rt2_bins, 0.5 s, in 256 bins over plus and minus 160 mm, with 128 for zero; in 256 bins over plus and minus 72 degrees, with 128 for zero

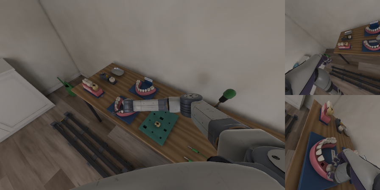R 565 11 70, 4 -13 -99, 97 26 1, 10, tips 16 29 124, 16 64 125, 7 45 63, -10 43 56, -22 42 51. L 372 457 498, 0 0 -100, -100 0 0, 96, tips 15 12 123, 21 -106 124, 4 -106 125, -13 -107 122, -28 -104 102. Base. Head -11 50. Camera 126 -15 744, 64 -12 -76, -19 -98 0

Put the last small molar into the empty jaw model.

0 128 128 126 128 128 128 209 126 111 132 127 145 133 128 128 128 128 128 128 128 128 128 128 128 128 128 128 128 0 128 128 128 128 128 128 128 128 128 128 128 128 128 128 128 128 128 128 128 128
